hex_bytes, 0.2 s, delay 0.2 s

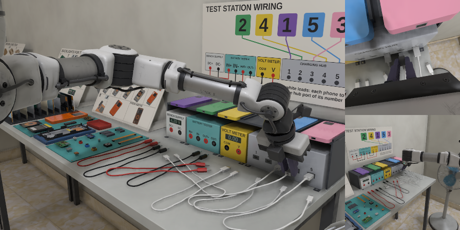R 292 360 758, 36 87 34, 69 0 -73, 15. Camera 407, 0 27 96, 100 1 0

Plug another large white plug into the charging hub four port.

7FE805801800800800FFF
